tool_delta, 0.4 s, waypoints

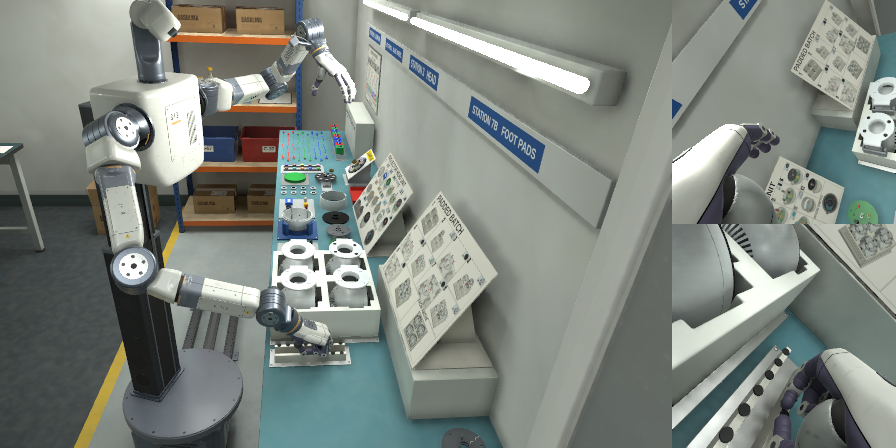R -21 903 955, 6 100 1, 96 -6 26, 0, tips 18 35 106, 18 57 108, 7 44 71, -9 41 63, -22 40 57. L -4 357 1564, 0 100 0, -81 0 59, 96, tips 15 21 118, 21 -114 119, 4 -115 121, -13 -115 117, -28 -113 96. Base. Camera 929, 2 47 88, 100 -4 0

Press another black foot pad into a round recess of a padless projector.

R500500495500500500499t500501500i500499499m500500499r499500499l501500499 L500500500t500500500i500499499m500499499r500501500l500500500 B500500500
